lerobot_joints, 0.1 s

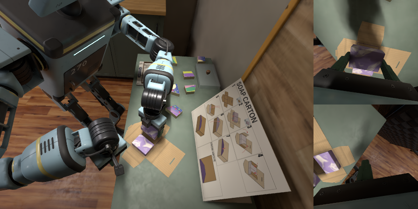R joints 99 55 -72 114 79 -99 70, 463 -286 93, -2 -7 -100, -25 -97 7, 0. L joints 106 -2 -82 72 74 -94 152, 511 -76 71, 0 0 -100, 98 -19 0, 84. Torso joints 371. Base. Camera 673 -382 695, -26 55 -79, 87 49 5
{"right_j1.pos": 99.1, "right_j2.pos": 55.4, "right_j3.pos": -71.9, "right_j4.pos": 113.9, "right_j5.pos": 78.8, "right_j6.pos": -99.3, "right_j7.pos": 70.2, "right_grip.pos": 0, "left_j1.pos": 105.9, "left_j2.pos": -2.4, "left_j3.pos": -82.1, "left_j4.pos": 72.0, "left_j5.pos": 74.3, "left_j6.pos": -93.6, "left_j7.pos": 151.9, "left_grip.pos": 77, "t1.pos": 371.2, "forward.pos": 0.0, "left.pos": 0.0, "turn_left.pos": 0.0}

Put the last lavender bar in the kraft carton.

{"right_j1.pos": 99.1, "right_j2.pos": 55.5, "right_j3.pos": -71.9, "right_j4.pos": 113.8, "right_j5.pos": 78.8, "right_j6.pos": -99.3, "right_j7.pos": 70.2, "right_grip.pos": 0, "left_j1.pos": 104.9, "left_j2.pos": -3.0, "left_j3.pos": -82.7, "left_j4.pos": 70.3, "left_j5.pos": 73.3, "left_j6.pos": -92.4, "left_j7.pos": 150.8, "left_grip.pos": 64, "t1.pos": 371.2, "forward.pos": 0.0, "left.pos": 0.0, "turn_left.pos": 0.0}
